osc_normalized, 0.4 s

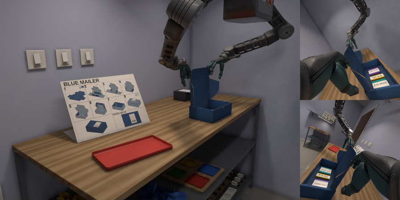R 218 -163 1009, -1 40 -92, 33 87 38, 71, tips 15 4 124, 21 89 125, 4 90 125, -12 90 122. L 245 152 1011, -8 -39 -92, -17 91 -38, 70, tips 15 -4 124, 21 -89 125, 4 -90 125, -13 -89 121. Base. Camera -392 1246 1194, 62 -75 -23, -77 -63 -2

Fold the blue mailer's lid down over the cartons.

[0.121, 0.012, -0.058, 0.198, 0.252, -0.173, -0.47, 0.000, 0.000, 0.000, 0.000, 0.000, 0.000, 0.000, 0.000, 0.000, 0.000, 0.000, 0.000, 0.116, -0.038, -0.048, -0.143, 0.288, 0.166, -0.45, 0.000, 0.000, 0.000, 0.000, 0.000, 0.000, 0.000, 0.000, 0.000, 0.000, 0.000, 0.000, 0.000, 0.000, 0.000]
